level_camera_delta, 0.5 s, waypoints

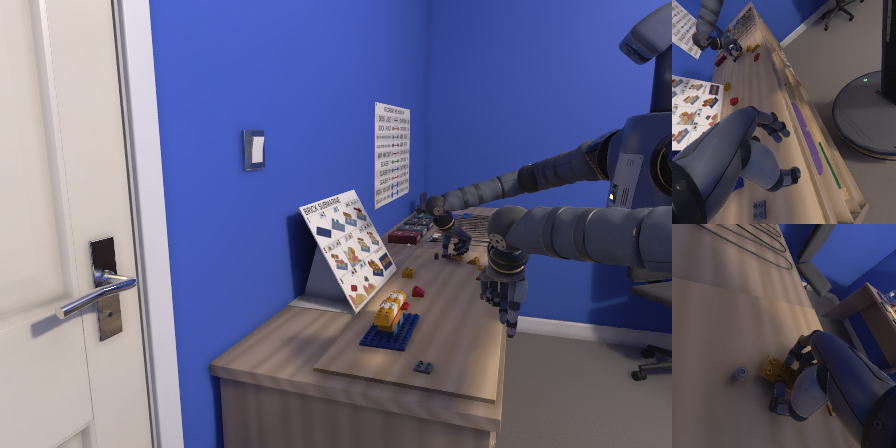R 404 421 1576, 0 100 0, 87 0 50, 16, tips 17 25 107, 17 66 108, 6 44 66, -10 40 59, -21 39 54. L 314 339 811, 0 100 0, -28 0 -96, 46, tips 15 -16 124, 23 -77 126, 6 -77 125, -10 -41 66, -22 -39 59. Base. Camera 440, 0 18 98, 100 1 0

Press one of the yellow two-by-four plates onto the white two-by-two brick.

R422462405502459501486t500511495i502489495m500501497r499502498l500501498 L500500499500500500501t500500500i501500500m500500500r500500500l500500500 B500500500
